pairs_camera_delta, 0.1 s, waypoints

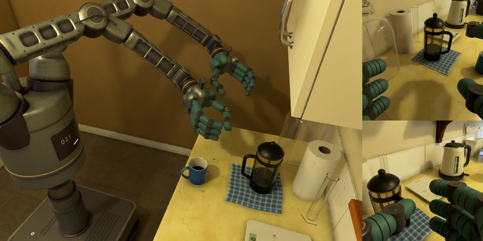R 159 28 999, 46 70 -55, -88 28 -38, 23, tips 0 -27 232, 37 24 235, 0 24 234, -37 24 235. L 276 -159 1259, 27 83 -49, -96 17 -24, 121, tips 0 76 232, 37 -73 235, 0 -73 235, -37 -73 235. Camera 855, 1 -81 -59

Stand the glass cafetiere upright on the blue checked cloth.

done
